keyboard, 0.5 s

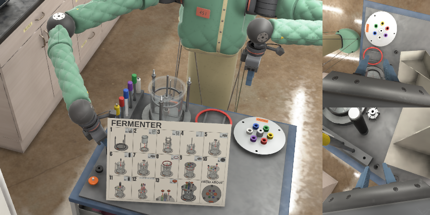R -177 1214 1106, 34 92 19, 47 0 -88, 36. L 357 1013 1255, 0 100 -1, -33 0 -94, 41. Base. Camera 1304, 2 68 73, 100 -2 0

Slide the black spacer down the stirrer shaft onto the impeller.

R> a2 L> a1 w1
